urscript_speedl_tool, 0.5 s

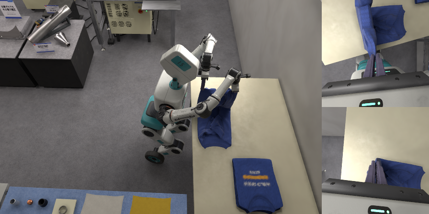R 509 1355 1060, 28 94 20, -8 23 -97, 4. L 276 1362 1098, -2 98 -21, -13 -21 -97, 6. Base. Camera 2446, -2 83 56, 100 2 0

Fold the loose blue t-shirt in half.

speedl(in_tool([-0.002, -0.049, 0.011, 0.01, -0.03, -0.09]), a=5) # right
rq_move(253) # right
speedl(in_tool([-0.001, -0.026, -0.005, 0.00, 0.02, -0.10]), a=5) # left
rq_move(240) # left
set_base([0.000, 0.000, -0.087])
